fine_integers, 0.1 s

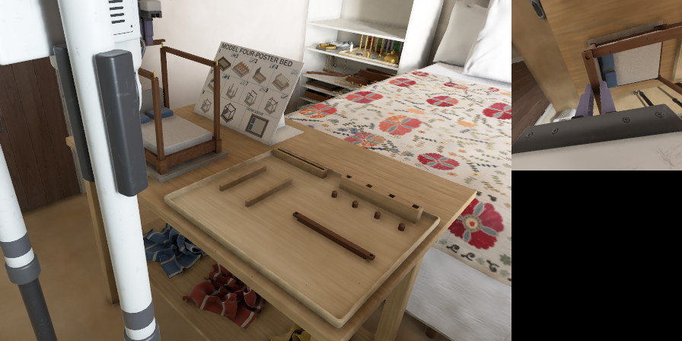R 754 388 320, 0 0 -100, -26 -97 0, 13. Base. Camera -175 -510 571, 77 40 -49, 49 -87 5
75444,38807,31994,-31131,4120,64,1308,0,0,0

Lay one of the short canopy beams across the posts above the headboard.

75449,38809,31194,-31142,4186,120,608,5,0,0
